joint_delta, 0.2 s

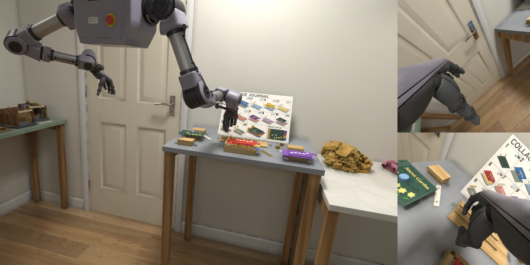R joints -2 23 96 37 -59 -22, 457 -363 67, -2 2 -100, 93 36 -2, 16, tips 16 25 109, 23 68 110, 5 44 74, -11 40 66, -27 38 60. L joints -49 55 142 4 -55 53, 291 342 216, 0 0 -100, -100 0 0, 96, tips 15 12 123, 26 -105 124, 5 -106 125, -16 -106 122, -40 -102 103. Torso joints 757. Base. Camera -895 -800 400, 89 39 -24, 42 -91 7

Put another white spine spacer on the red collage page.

R531426493464466430501t500500500i500500500m500500500r500500499l500500500 L501500500501500499500 B500500500
